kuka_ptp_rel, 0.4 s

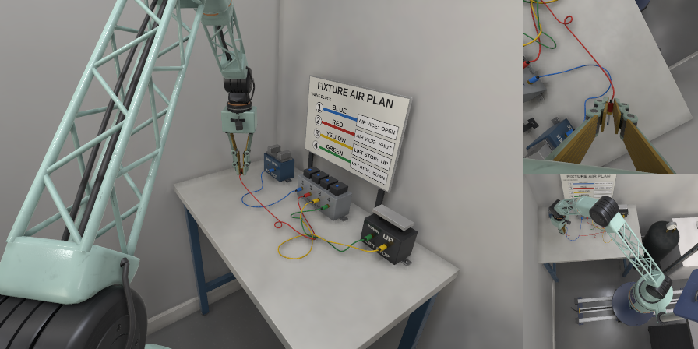R joints 42 46 89 0 44 -3, 676 -572 955, 0 0 -100, 63 78 0, 12. Torso joints 155. Camera -235 -86 1485, 74 -47 -48, -54 -84 0

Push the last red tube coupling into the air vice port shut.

PTP_REL {A1 0.25, A2 3.68, A3 -7.53, A4 -0.92, A5 3.45, A6 14.09}
GRIP(6.7)
